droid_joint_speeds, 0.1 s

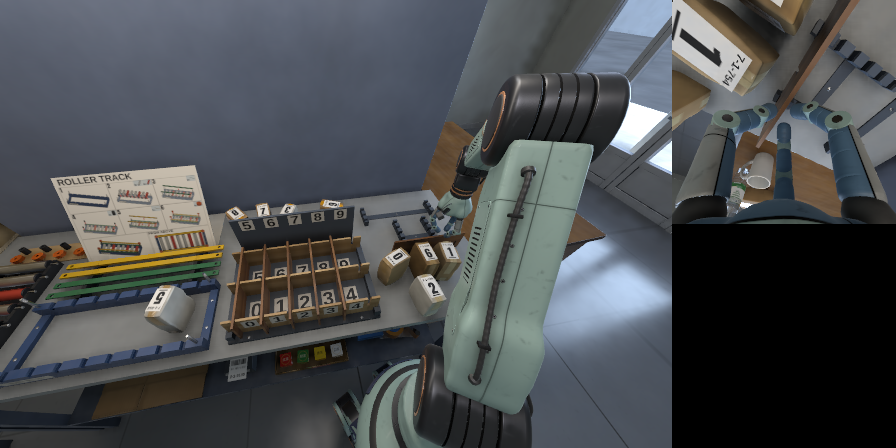R joints 52 29 99 5 52 -35, 283 -395 957, -7 3 -100, 93 -35 -8, 18, tips 0 -18 146, 14 9 146, -15 9 147. Torso joints 278. Base. Head -30 47. Camera 41 170 1528, 58 -34 -74, -51 -86 0

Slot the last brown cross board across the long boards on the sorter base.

[-0.02, 0.09, 0.02, 0.01, -0.11, 0.01, 0.87, 0.000, 0.000, 0.000, 0.000, 0.000, 0.000, 0.000, 0.000, 0.000, 0.000, 0.000, 0.000, 0.00, 0.00, 0.00]
